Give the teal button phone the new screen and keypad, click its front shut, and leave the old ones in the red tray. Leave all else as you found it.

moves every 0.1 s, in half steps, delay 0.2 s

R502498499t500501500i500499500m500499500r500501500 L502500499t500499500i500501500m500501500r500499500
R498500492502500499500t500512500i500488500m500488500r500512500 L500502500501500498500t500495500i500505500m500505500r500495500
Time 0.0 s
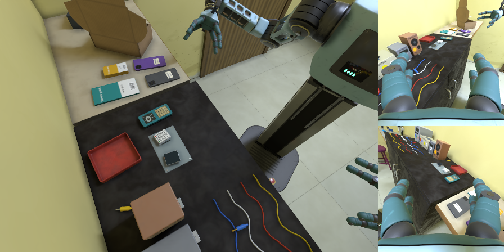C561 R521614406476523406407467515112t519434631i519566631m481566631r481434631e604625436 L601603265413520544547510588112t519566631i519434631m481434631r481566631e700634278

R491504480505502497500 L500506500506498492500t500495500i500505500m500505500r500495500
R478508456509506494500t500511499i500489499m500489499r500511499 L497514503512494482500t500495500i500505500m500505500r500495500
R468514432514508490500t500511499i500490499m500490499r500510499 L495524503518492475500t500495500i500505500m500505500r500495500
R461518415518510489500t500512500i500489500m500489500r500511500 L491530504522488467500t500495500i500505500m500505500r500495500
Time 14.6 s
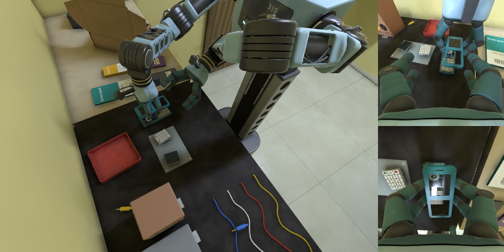C561 R472636343500600499446501584046t519467630i519529631m481529631r481467631e497601412 L497628349433544440434500575093t519555631i519445631m481445631r481555631e542557323

R462486599480496528500e459534629 L500500500t500487488i500512490m500513488r500487488
R482488598478496533500e472538638 L490502494503502497500t500484483i500517483m500517483r500483483
R496488596478496535500e488538635 L476508486506504492500t500487486i500515485m500514486r500486485
R508488595478496535500 L454514475510506485500t500490490i500512488m500510489r500489489
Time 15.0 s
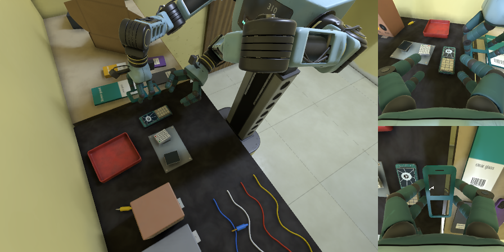C561 R463634359487599490445501583046t519467630i519529631m481529631r481467631e490608430 L497628349433544440434500575062t519538622i519460625m481461623r481539624e542557323

R514488592480496532500 L437520465515510479500t500497497i500505495m500504496r500496496
R517490578484496527500 L423522458520512474500t500498498i500502497m500502497r500498497
R514492562489496520500 L418524455522516474500i500502498m500502498r500498498
R510494537495498512500 L418524455524516473500t500496498i500506497m500507497r500494497
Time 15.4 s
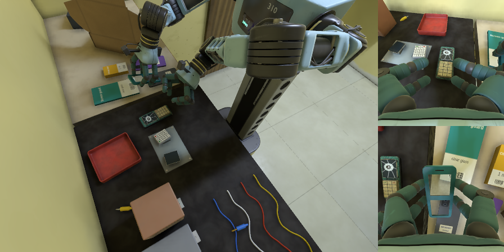C561 R463632375468592476443501582046t519467630i519529631m481529631r481467631e490614454 L489631345435554446437501577037t519526611i519473612m481473611r481526611e545556318

L422524456522514474500t500499499i500501498m500501499r500499499
L435518463517512479500i500500499
L451514472513510486500
L473508484509506494500
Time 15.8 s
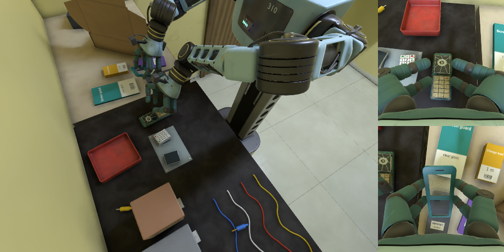C561 R465631381461588473442500581046t519467630i519529631m481529631r481467631e492615465 L475636338442570458443501582031t519524609i519476609m481477609r481523609e549558311

L490502492
hold
hold
hold
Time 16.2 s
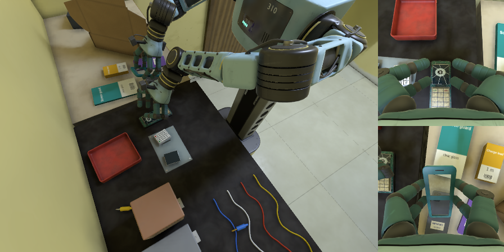C561 R465631381462588473442500581046t519467630i519529631m481529631r481467631e492615465 L469637336444574464446500584033t519524609i519475609m481476609r481524609e549560309

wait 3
L504500499
hold
hold
L494512493499500498500t500501500
Rt500531490i500455475m500455475 L484526488501500498500
L484538488
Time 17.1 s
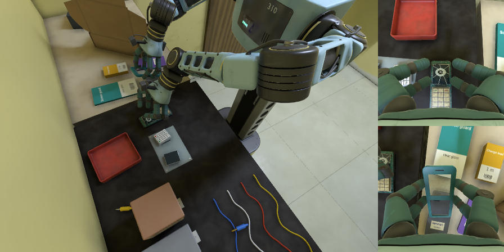C561 R465631381462588473442500581046t519467630i519529631m481529631r481467631e492615465 L469638335444574464446500584033t519524609i519475609m481476609r481524609e550560309

L489538490e488520509
L495528495500502500500
L499514498t500495500i500505500m500505500r500495500
hold
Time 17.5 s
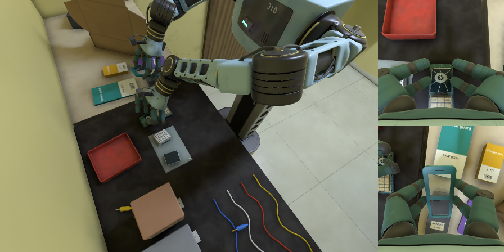C561 R465631381462588473442500581046t519467630i519529631m481529631r481467631e492615465 L467643334445575464446500584033t519525609i519475609m481476609r481524609e548563310

L504500499499500502500t500495500i500505500m500505500r500495500
Lt500495500i500505500m500501500r500499500
L502500499t500499499i500501499m500503498r500497498
Lt500499498i500502498m500505497r500495497
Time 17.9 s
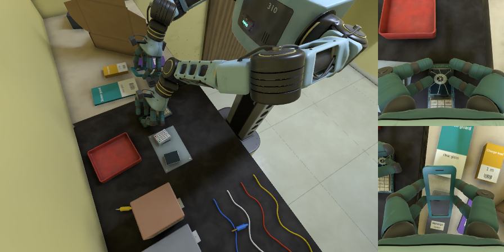C561 R465631381462588473442500581046t519467630i519529631m481529631r481467631e492615465 L467645333444575464447500584023t519520609i519480609m481478610r481522610e547564311

Li500502498
L502496499
L502490499
L502480499
L502472499
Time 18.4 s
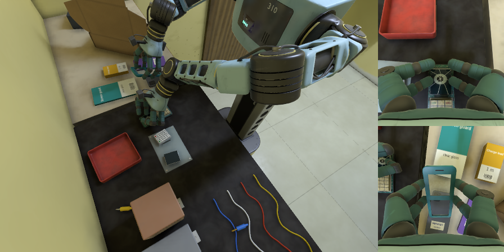C561 R465631381462588473442500581046t519467630i519529631m481529631r481467631e492615465 L467645333444575464446500584018t519518607i519483607m481478610r481522610e547564311

hold
L504488501
hold
L502498499
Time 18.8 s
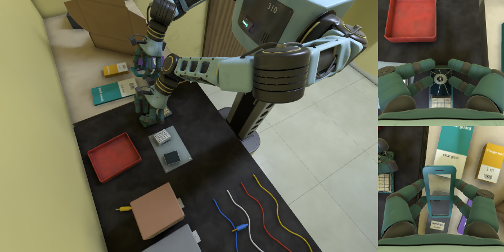C561 R465631381462588473442500581046t519467630i519529631m481529631r481467631e492615465 L466641333444574464446500584018t519518607i519484607m481478610r481522610e548562310

L502498499
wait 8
L495484489
L485470475
L466466449
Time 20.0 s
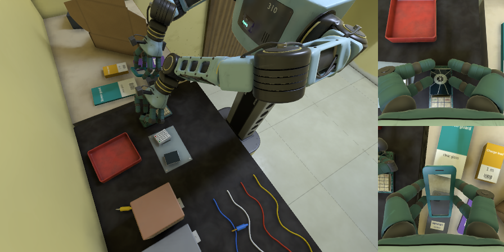C561 R465631381462588473442500581046t519467630i519529631m481529631r481467631e492615465 L467641333444574464446500584018t519518607i519484607m481478610r481522610e548562310

L450474428
L437486409
L430492399
L427496395
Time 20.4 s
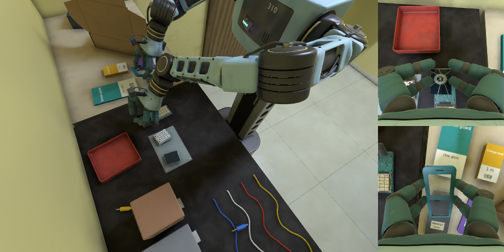C561 R465631381462588473442500581046t519467630i519529631m481529631r481467631e492615465 L461637327444575464446500584018t519518607i519484607m481478610r481522610e550561309

L429498395
L427500395
L430504399499502502500
L445526417
